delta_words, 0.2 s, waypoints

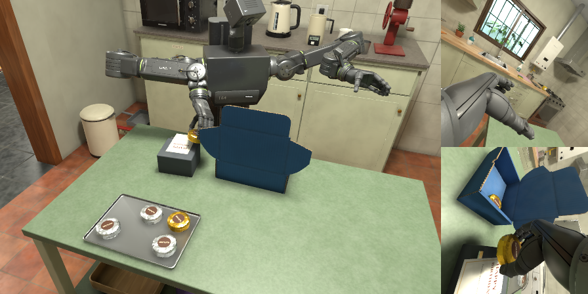R -66 575 902, -39 85 -36, 68 1 -73, 58, tips 12 5 104, 18 75 105, 3 75 105, -10 69 102, -23 71 92. L 496 423 952, -5 21 -98, -99 10 7, 81, tips 13 10 103, 18 -89 104, 3 -89 105, -11 -90 102, -24 -88 86. Base. Camera 697, 1 57 82, 100 -2 0

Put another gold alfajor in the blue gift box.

R right 68 down 1 away 2 tipaway 3 ccw 7 tipright 2 close 15t502515500i499491500m500495499r500500500 L right 0 tipaway 0
